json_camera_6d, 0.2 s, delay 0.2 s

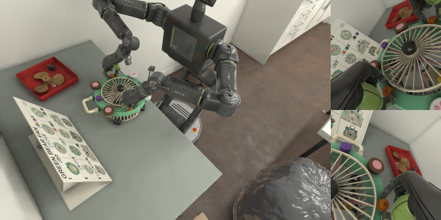R -285 -182 1146, -12 59 80, -98 6 -19, 12, tips 5 26 123, 20 62 124, 7 45 64, -10 42 56, -22 41 51. L -165 -19 1037, -12 59 79, 99 5 12, 8, tips 21 -34 124, 17 -68 125, 6 -45 63, -10 -43 56, -22 -42 51. Base. Camera 962, 12 -60 -79
{"right": {"position": [-0.285, -0.182, 1.146], "rotation": [0.156, 0.806, -0.571, -0.981, 0.057, -0.186], "gripper": 0.012, "thumb": [0.005, 0.026, 0.123], "index": [0.020, 0.062, 0.124], "middle": [0.007, 0.045, 0.064], "ring": [-0.010, 0.042, 0.056], "little": [-0.022, 0.041, 0.051]}, "left": {"position": [-0.165, -0.019, 1.037], "rotation": [-0.030, -0.802, 0.596, 0.992, 0.050, 0.117], "gripper": 0.008, "thumb": [0.021, -0.034, 0.124], "index": [0.017, -0.068, 0.125], "middle": [0.006, -0.045, 0.063], "ring": [-0.010, -0.043, 0.056], "little": [-0.022, -0.042, 0.051]}, "base": [0.000, 0.000, 0.000]}

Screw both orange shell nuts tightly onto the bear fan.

{"right": {"position": [-0.285, -0.182, 1.147], "rotation": [0.697, 0.623, -0.355, -0.708, 0.517, -0.482], "gripper": 0.012, "thumb": [0.014, 0.028, 0.124], "index": [0.018, 0.065, 0.125], "middle": [0.007, 0.044, 0.069], "ring": [-0.010, 0.041, 0.060], "little": [-0.021, 0.039, 0.055]}, "left": {"position": [-0.165, -0.018, 1.038], "rotation": [-0.516, -0.723, 0.460, 0.848, -0.352, 0.397], "gripper": 0.000, "thumb": [0.016, -0.042, 0.122], "index": [0.016, -0.060, 0.123], "middle": [0.006, -0.044, 0.069], "ring": [-0.010, -0.041, 0.062], "little": [-0.021, -0.040, 0.056]}, "base": [0.000, 0.000, 0.000]}
